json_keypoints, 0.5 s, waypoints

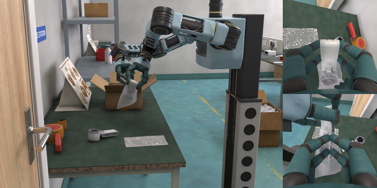R 477 -8 990, -16 82 -56, 98 20 0, 0, tips 18 -6 131, 19 6 131, -19 7 132, -19 -8 132. L 451 77 996, 43 55 -72, 90 -15 42, 31, tips 18 23 130, 19 -24 130, -19 -24 131, -19 22 131. Base. Camera 540 1588 1328, -8 -97 -25, -100 8 -1
{"right": {"points": [496.3, -105.9, 1057.0, 466.8, -10.0, 990.4, 486.4, -6.1, 990.3], "thumb": [18.3, -6.0, 130.8], "index": [18.6, 6.5, 131.0], "middle": [-18.6, 6.9, 131.7], "ring": [-18.6, -7.6, 131.7]}, "left": {"points": [399.4, 11.7, 1082.7, 473.3, 73.7, 1007.0, 428.0, 81.3, 985.8], "thumb": [18.2, 23.0, 130.4], "index": [18.6, -23.7, 130.4], "middle": [-18.6, -24.4, 130.7], "ring": [-18.6, 22.2, 130.6]}, "base": [0.0, 0.0, 0.000]}

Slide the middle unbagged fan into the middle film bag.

{"right": {"points": [496.8, -108.7, 1052.0, 467.5, -9.6, 990.2, 487.1, -5.8, 990.2], "thumb": [18.6, 7.9, 123.8], "index": [18.6, -13.8, 120.2], "middle": [-18.6, -15.2, 119.7], "ring": [-18.6, 14.9, 119.2]}, "left": {"points": [340.9, 22.2, 1037.6, 454.3, 56.4, 1011.2, 436.3, 81.7, 991.8], "thumb": [18.2, -5.4, 118.9], "index": [19.6, 21.6, 100.7], "middle": [-18.6, 22.3, 99.9], "ring": [-18.6, -22.4, 102.1]}, "base": [0.1, -0.1, 0.000]}
